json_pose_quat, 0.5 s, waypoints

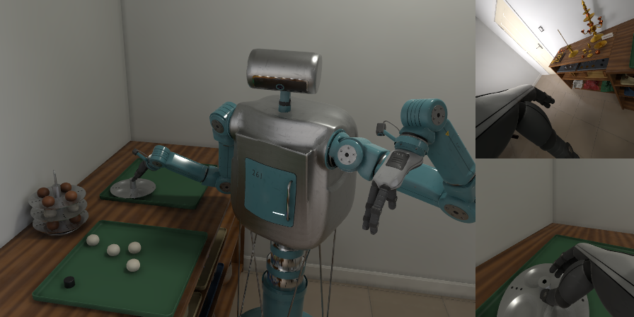R 158 -670 70, 37 -52 -77, -82 -57 0, 35, tips 15 22 124, 21 72 125, 4 72 125. L 358 440 402, 0 0 -100, -100 0 0, 96, tips 15 12 123, 21 -106 124, 4 -106 125. Base. Camera 1150 709 841, -71 -59 -38, -65 76 2
{"right": {"position": [0.158, -0.670, 0.070], "rotation": [0.157, 0.834, -0.434, 0.302], "gripper": 0.035, "thumb": [0.015, 0.022, 0.124], "index": [0.021, 0.072, 0.125], "middle": [0.004, 0.072, 0.125]}, "left": {"position": [0.358, 0.440, 0.402], "rotation": [0.000, 0.707, -0.707, 0.000], "gripper": 0.096, "thumb": [0.015, 0.012, 0.123], "index": [0.021, -0.106, 0.124], "middle": [0.004, -0.106, 0.125]}, "base": [0.000, 0.000, 0.000]}

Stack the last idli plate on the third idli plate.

{"right": {"position": [0.167, -0.680, 0.048], "rotation": [0.156, 0.834, -0.433, 0.303], "gripper": 0.019, "thumb": [0.016, 0.030, 0.124], "index": [0.021, 0.064, 0.125], "middle": [0.004, 0.062, 0.125]}, "left": {"position": [0.358, 0.440, 0.401]}}
